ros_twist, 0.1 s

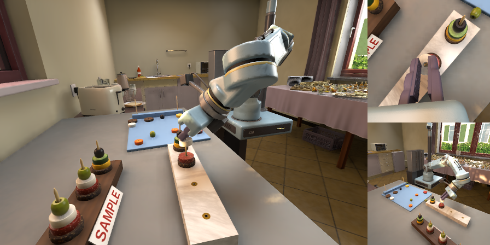R 533 -480 113, -47 -47 -74, -71 71 0, 12. Camera 903 -577 269, -92 22 -32, 24 97 -4

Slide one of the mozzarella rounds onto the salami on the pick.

twist: {linear: {x: -0.003, y: 0.000, z: -0.097}, angular: {x: 0.00, y: 0.00, z: 0.00}}
gripper: {position: 0.012}
